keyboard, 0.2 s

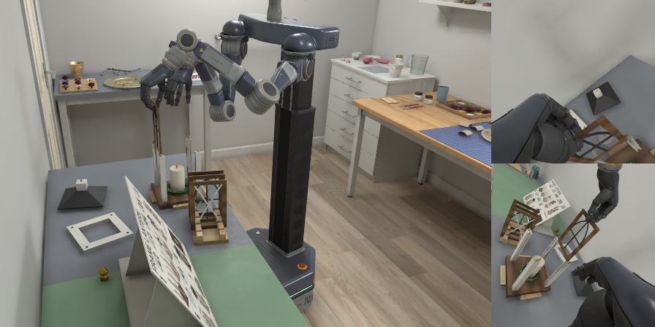R -235 508 1651, -6 98 -20, -33 -21 -92, 96, tips 15 -10 124, 21 104 125, 4 104 125, -12 104 122, -27 101 104. L -289 442 1405, 0 100 4, 95 -2 31, 0, tips 15 -40 124, 21 -55 125, 4 -54 124, -12 -61 122, -28 -64 110. Base. Camera 1647, 1 42 91, 100 -2 0

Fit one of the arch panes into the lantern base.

R> x1 L> f18
